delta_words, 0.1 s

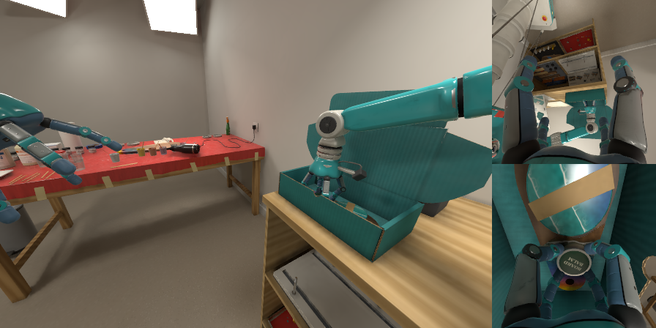R 224 266 426, -1 100 0, -96 -1 28, 45, tips 0 -29 122, 29 0 122, 0 30 122, -30 0 122. L -269 104 230, 58 81 9, -67 42 62, 126, tips 0 73 123, 73 0 123, 0 -73 123, -73 0 123. Base. Camera 301, 0 35 94, 100 0 0

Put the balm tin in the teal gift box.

R right 0 tipaway 0 close 15t500508497i487500496m502487496r512500496 L right 1 up 1i500500500 B500500500
